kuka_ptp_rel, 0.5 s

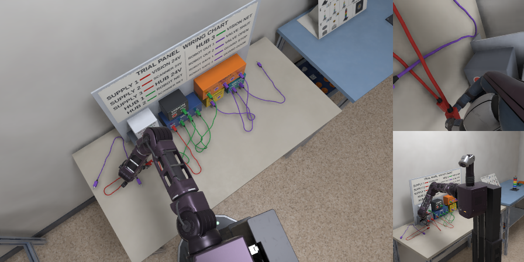R joints 53 87 -105 96 56 -68 97, 189 -528 53, -52 14 -84, 13 -96 -24, 3, tips 13 29 104, 13 50 105, 6 38 52, -8 36 47, -18 35 43. Torso joints 802. Base. Camera 83 -109 1322, -13 -36 -92, -93 36 -1

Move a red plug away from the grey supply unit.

PTP_REL {A1 0.59, A2 2.72, A3 3.01, A4 5.12, A5 16.60, A6 2.24, A7 5.08}
GRIP(0.0)
